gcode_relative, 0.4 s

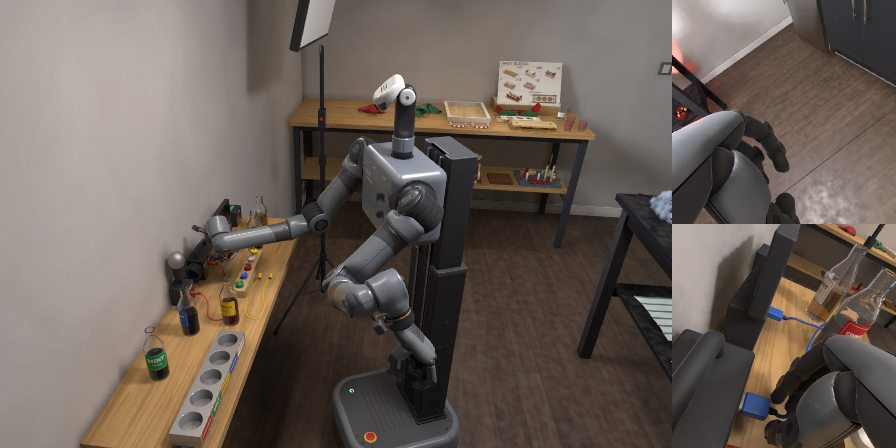R 591 -362 48, 18 -10 -98, -58 -81 -2, 16, tips 17 30 124, 25 62 125, 6 63 125, -13 40 67. L 259 582 250, 26 3 -96, 85 -49 21, 10, tips 17 -28 108, 26 -65 109, 6 -44 75, -13 -41 67. Base. Camera 630 1294 1084, -24 -84 -49, -96 28 1

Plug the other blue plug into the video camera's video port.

T1 G91 G1 X0.0 Y0.0 Z0.0 A0.0 B0.0 C0.0 S2.5
T1 M100 (thumb) 0.1 6.4 0.0
T1 M100 (index) 0.3 -2.7 -0.5
T1 M100 (middle) 0.0 -8.4 0.2
T2 G91 G1 X0.0 Y0.0 Z0.0 A0.0 B0.0 C0.0 S9.9
